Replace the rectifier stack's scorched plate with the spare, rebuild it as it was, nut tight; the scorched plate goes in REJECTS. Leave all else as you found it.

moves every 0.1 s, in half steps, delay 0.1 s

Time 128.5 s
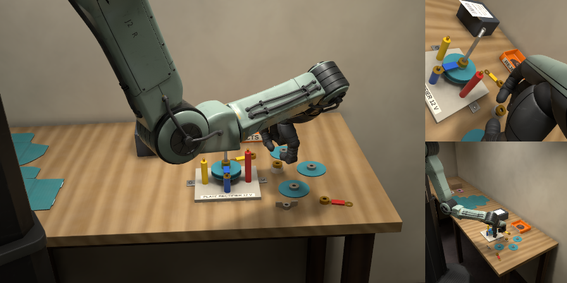C528 R535649506498600504455495589018t522529628i523581630m508552590r487548580e480591436

R523534495500504500500t500502500
R523532495500506500500i500501500m499500500
R521532495503506499500
R518530496503504499500
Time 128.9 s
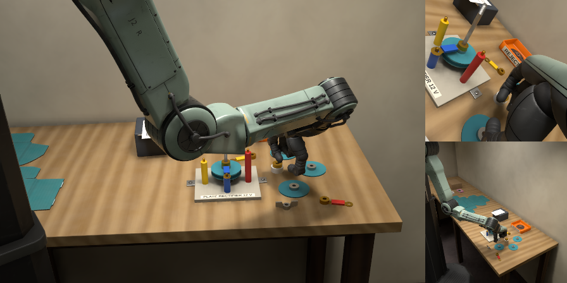C528 R540657504497600505459494591017t522531629i523582631m508552590r487548580e483590436

R519528495500504500500
R519526495500506500500
R516524495
R508514498
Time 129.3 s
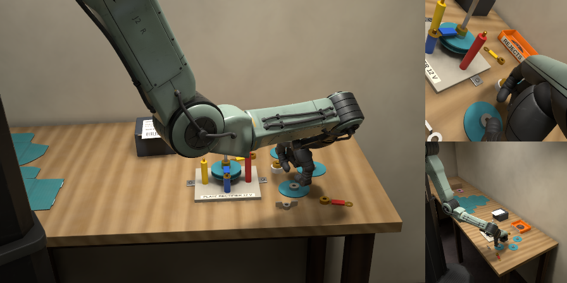C528 R544662503497600506462494592017t522531629i523582631m508552590r487548580e486589437

hold
hold
R500500500
hold
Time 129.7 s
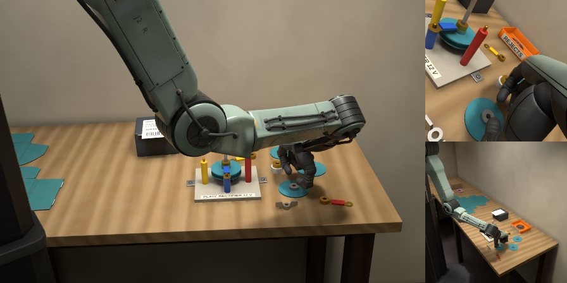C528 R544663503497600506462494592017t522531629i523582631m508552590r487548580e487589437

R502502501
R500514500
R500528500
R500530500
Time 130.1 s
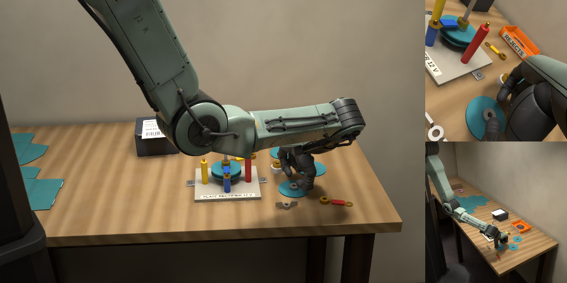C528 R544667503497600506462494592017t522531629i523582631m508552590r487548580e488589438

R500524500
R498514499
hold
R498504499t500501501i500498500
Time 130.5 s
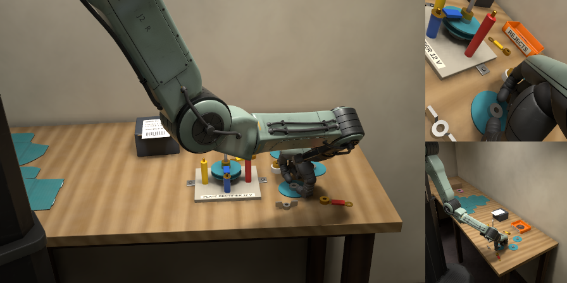C528 R544670503497600506462494592016t522531628i523582631m508552590r487548580e489588438

Rt500504501i500495500
hold
Ri501495500
Rt500502500i501495500
